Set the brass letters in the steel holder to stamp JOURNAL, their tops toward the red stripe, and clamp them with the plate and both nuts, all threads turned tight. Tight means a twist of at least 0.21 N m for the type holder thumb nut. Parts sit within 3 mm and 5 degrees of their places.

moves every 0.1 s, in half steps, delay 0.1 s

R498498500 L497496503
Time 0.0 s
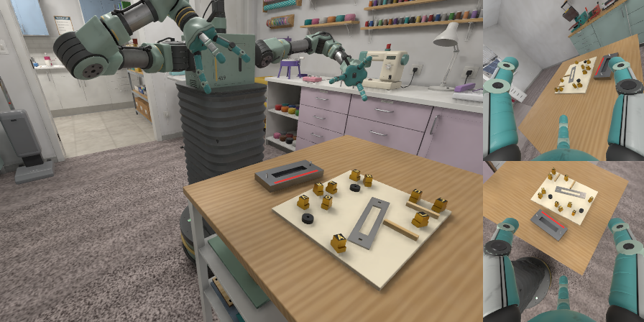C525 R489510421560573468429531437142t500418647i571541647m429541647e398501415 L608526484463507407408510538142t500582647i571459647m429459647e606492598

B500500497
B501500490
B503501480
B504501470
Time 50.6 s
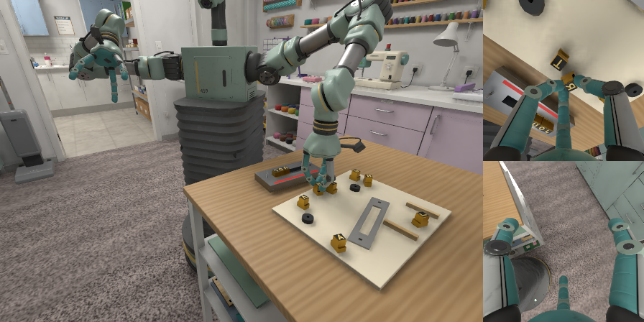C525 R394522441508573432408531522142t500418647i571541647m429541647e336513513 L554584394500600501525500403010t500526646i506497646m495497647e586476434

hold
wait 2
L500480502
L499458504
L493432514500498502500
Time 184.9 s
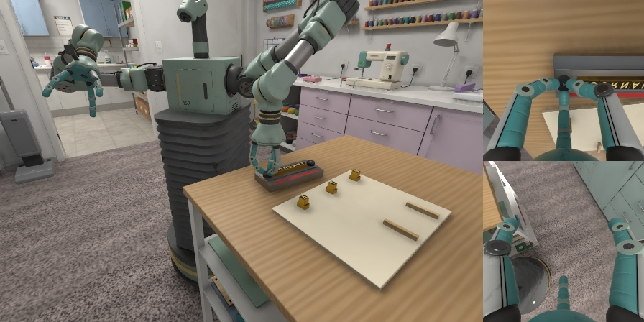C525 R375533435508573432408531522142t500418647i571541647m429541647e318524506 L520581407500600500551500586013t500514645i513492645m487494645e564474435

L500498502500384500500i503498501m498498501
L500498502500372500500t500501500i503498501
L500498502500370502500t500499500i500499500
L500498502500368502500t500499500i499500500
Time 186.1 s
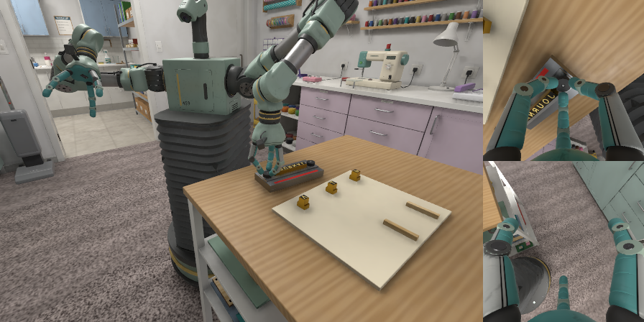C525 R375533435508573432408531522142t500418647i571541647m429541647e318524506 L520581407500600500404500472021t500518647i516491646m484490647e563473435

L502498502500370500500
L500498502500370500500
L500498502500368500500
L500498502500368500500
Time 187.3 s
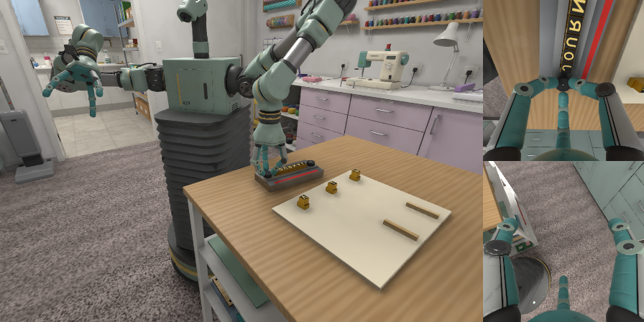C525 R375533435508573432408531522142t500418647i571541647m429541647e318524506 L520581407500600500595500470021t500518647i516491646m484490647e562472435

L500498502500408502500e493496497
L500498502500444500500
L500498502500476500500
L500498502500494500500
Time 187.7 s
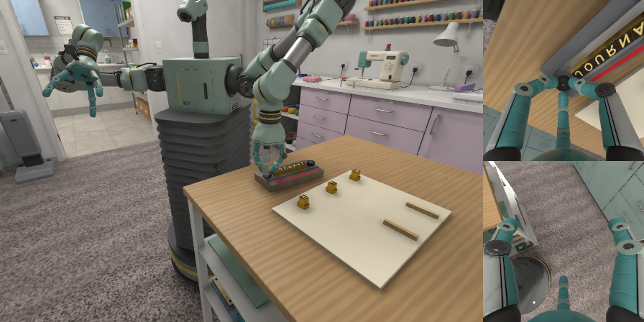C525 R375533435508573432408531522142t500418647i571541647m429541647e318524506 L520581407500600500595500530021t500518647i516491646m484490647e561471435

hold
hold
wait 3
L500500502t500496498i496503498m505503498
L500502502500504500500t500494498i493504497m508505497
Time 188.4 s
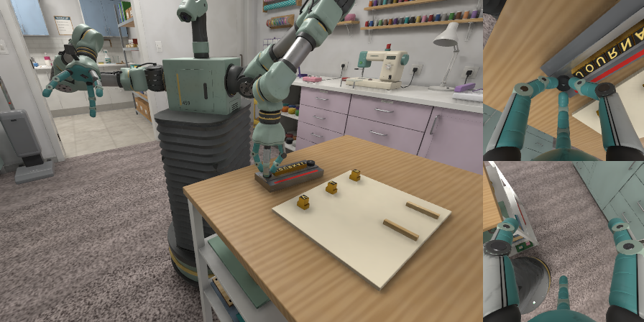C525 R375533435508573432408531522142t500418647i571541647m429541647e318524506 L520581407500600500594500533020t500518647i516491646m484490647e561471435

L500502502500530500500t500494498m507504497
L503500503500560500500i494504497m506504497
L503502503500594500500t500496498i493504496m507503496
L502502502500616500500t500495498i492505496m508504496
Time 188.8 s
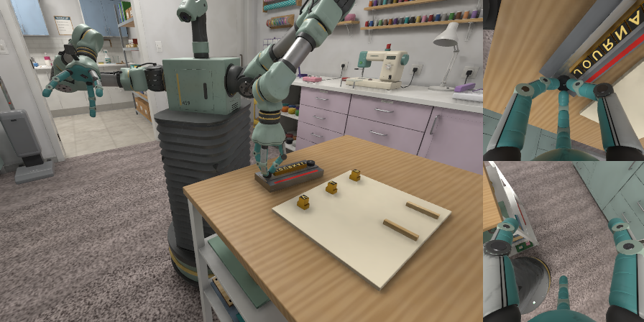C525 R375533435508573432408531522142t500418647i571541647m429541647e318524506 L520581407500600500600500509014t500514645i513492646m487493646e561471434

L502502502500628500500t500495497i491506495m509505495
L502502502500632500500t500494497i490506495m510505495
L502502502500634500500t500493497i489507494m511506494
L502502502500634500500t500492496i488508493m512507493
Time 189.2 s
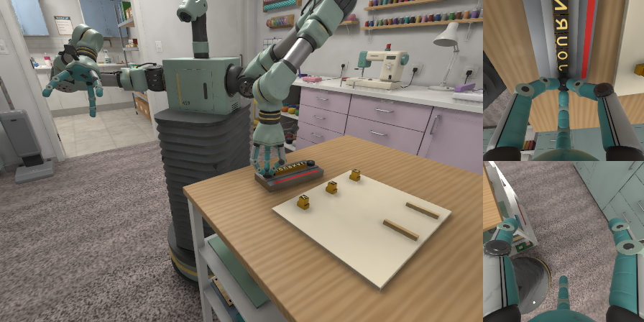C525 R375533435508573432408531522142t500418647i571541647m429541647e318524506 L520581408500600500575500434014t500514645i513492645m487493646e562472435

L502502502500634500500t500491496i487508493m513507493
L502502500500634500500t500490495i486509492m514508492
L502502500500634500500i485509491m515508491
L502502500500632500500t500489494i484510490m516509490
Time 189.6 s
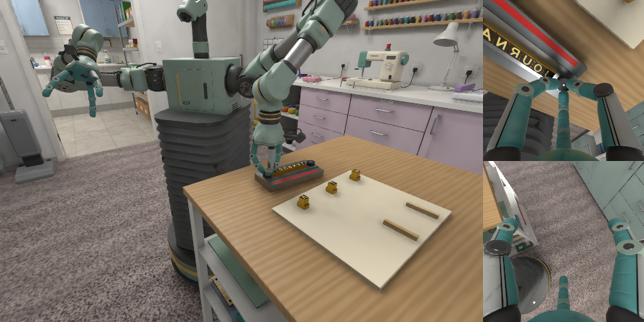C525 R375533435508573432408531522142t500418647i571541647m429541647e318524506 L520581408500600501500501400014t500514645i513492646m487493646e563473435

L502502500498632500500t500488493i483511489m517510489
L500502500498634500500t500487493i482511488m518510488
L500502500500634500500i481512488m519511488
L500502500500634500500t500486492i480512487m520511487
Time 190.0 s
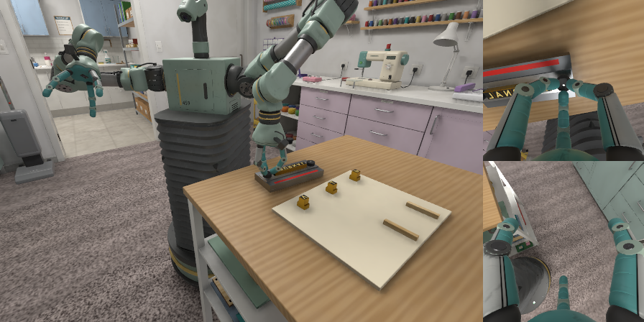C525 R375533435508573432408531522142t500418647i571541647m429541647e318524506 L520581408500600500425500434014t500514645i513492646m487493645e563473434

L500502500500634502500t500485492i479513486m521512486
L500502500500634502500
L500502500500634502500
L500502500500632500500
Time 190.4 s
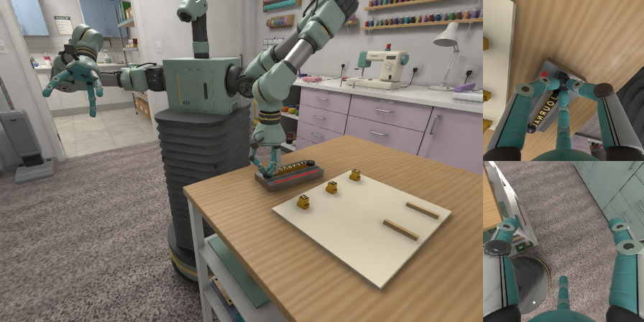C525 R375533435508573432408531522142t500418647i571541647m429541647e318524506 L520581408500600500401500513014t500514645i513492646m487493645e563473434

L498502502500632500500
L498502502500634502500
L498502502500634502500
L500502502500634502500
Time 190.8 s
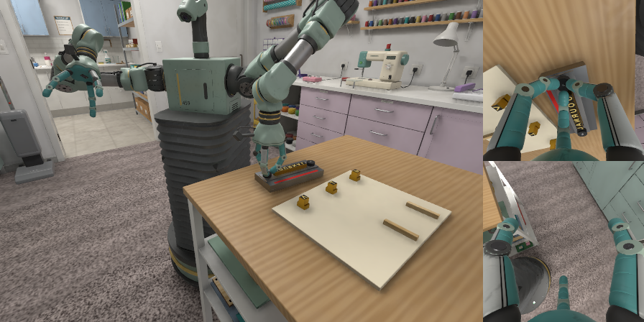C525 R375533435508573432408531522142t500418647i571541647m429541647e318524506 L520581407500600500445500583014t500514645i513492646m487493646e563474434

L498502502500634500500
L498502502500630500500
L500502502502616500500i480512487m520511487
L501502504502594500500t500486492
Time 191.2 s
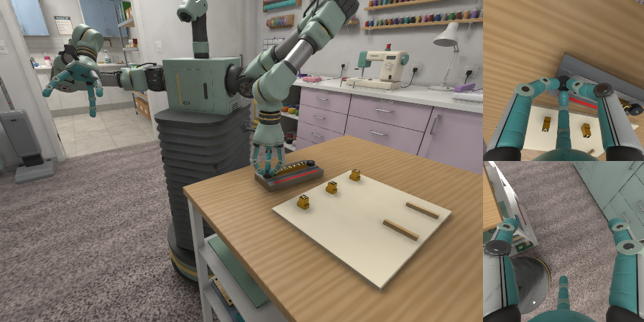C525 R375533435508573432408531522142t500418647i571541647m429541647e318524506 L520581407500600500525500597014t500514645i513492646m487493646e564474434

L501500504500558500500t500490495i485509491m515508491
L501498504500522500500t500498499i494504497m505503497
L501496504500478500500t500504501i502500501m498499501
L501496504500442500500i503499501m497498501e491496498
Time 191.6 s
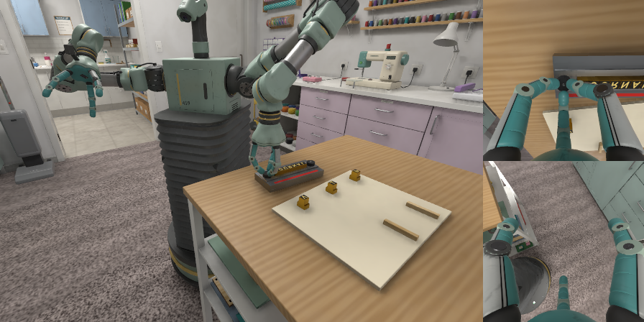C525 R375533435508573432408531522142t500418647i571541647m429541647e318524506 L520581407500600500554500584014t500514645i513492646m487493646e564474435

L501496504500406500500t500505501
L500496502500384500500t500502501
L500498500500372500500
L500498500500370500500
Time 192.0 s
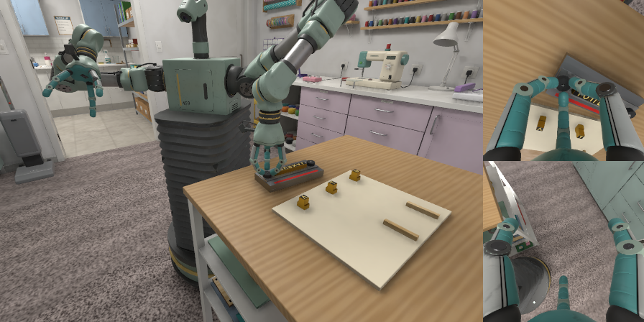C525 R375533435508573432408531522142t500418647i571541647m429541647e318524506 L520581408500600500496500600020t500518646i516491646m484491646e563473435

L500498502500368500500
L500498502500368500500
L500498502498368500500e493494497
L502498502498368500500
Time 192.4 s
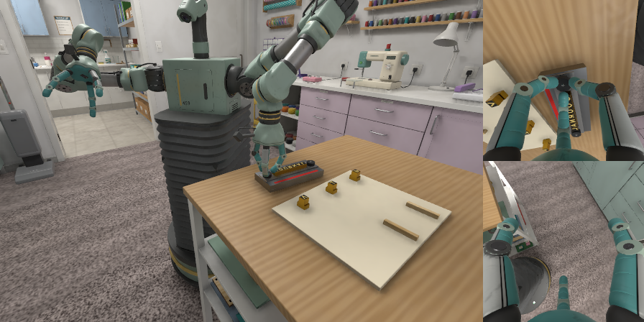C525 R375533435508573432408531522142t500418647i571541647m429541647e318524506 L520581407500600501422500563021t500518647i516491646m484491646e563473435

L502498502500368500500
L500498502500368500500
L500498502500368500500
L500498502500370498500
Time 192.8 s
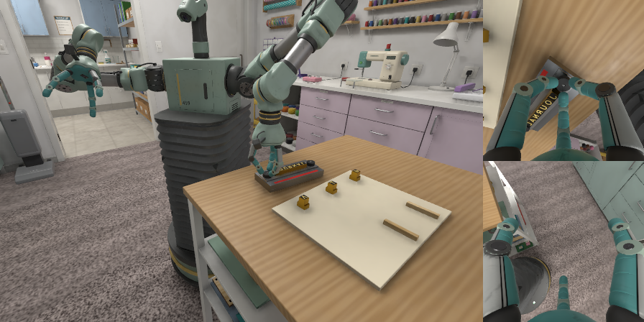C525 R375533435508573432408531522142t500418647i571541647m429541647e318524506 L520581407500600500402500482021t500518647i516491646m484491646e563473435

L500498502500368500500e489494496
L500498502500368500500
L500496502500368500500e502504498
L500496502500368500500e516516498
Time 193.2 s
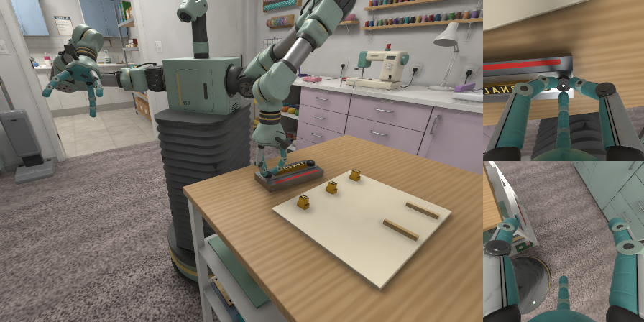C525 R375533435508573432408531522142t500418647i571541647m429541647e318524506 L520581407500600501448500414021t500518647i516491646m484491646e561472435

L500498502500368500500
L500500502500368500500
L500498502500368498500
L500498502500368498500
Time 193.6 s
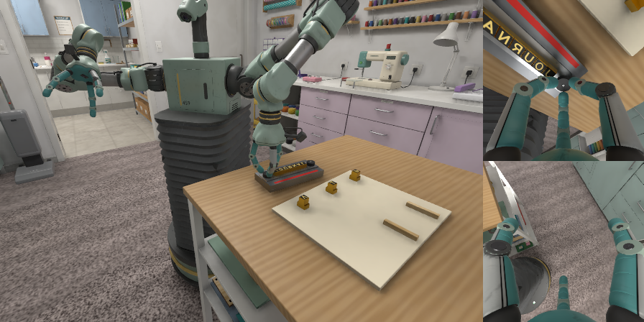C525 R375533435508573432408531522142t500418647i571541647m429541647e318524506 L520581407500600500530501405021t500518647i516491646m484491646e564474435

L500496502500368500500
L500498502500368500500
L500498502500368500500
L500498502500372500500
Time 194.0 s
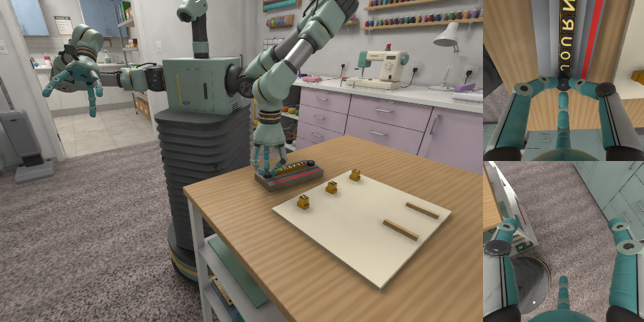C525 R375533435508573432408531522142t500418647i571541647m429541647e318524506 L520581407500600500592500460021t500518647i516491646m484491646e563473435

L500498502500388500500
L500498502500408500500
L500498502500444500500
L500498502500474500500
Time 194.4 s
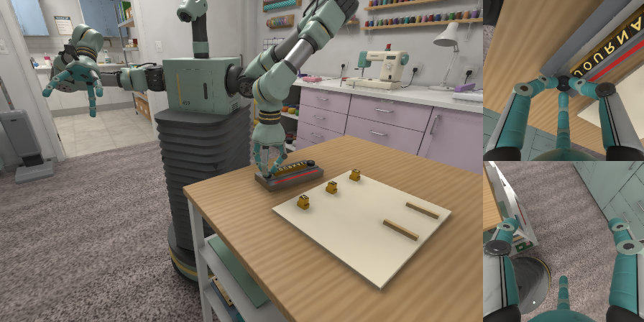C525 R375533435508573432408531522142t500418647i571541647m429541647e318524506 L520581407500600501596500527021t500518647i516491646m484491646e563473435

hold
hold
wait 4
Lt500499500i499500500m501501500
L502500502498506500500t500493497i492504496m508505496
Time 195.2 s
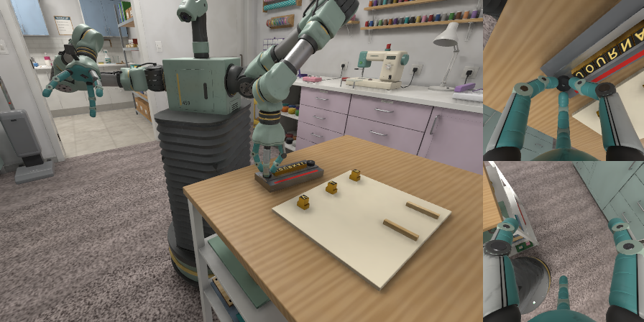C525 R375533435508573432408531522142t500418647i571541647m429541647e318524506 L520581407500600501594500533021t500518647i516491646m484491646e563474435

L502500502498530500500t500497500i497501500m502501500
L500500502500560500500t500495498i494503497m506503497
L500500502500592498500t500490495i486509492m514508492
L502500502500616500500t500484491i479513485m522512485
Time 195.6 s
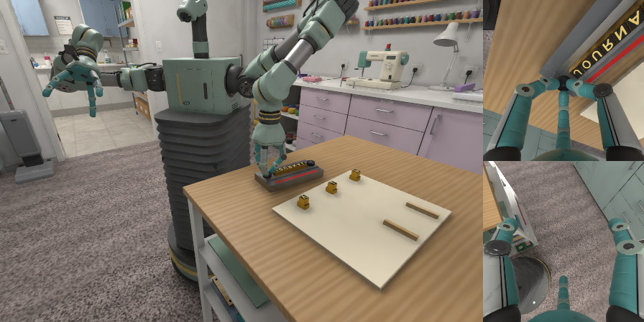C525 R375533435508573432408531522142t500418647i571541647m429541647e318524506 L520581407500600500600500509013t500513645i513491646m487493645e564474435

L502500502500628500500t500486492i481513487m520511487
L502500502500632500500i481512487
L502500502500632500500t500487493i482512488m519510488
L502500500500632500500
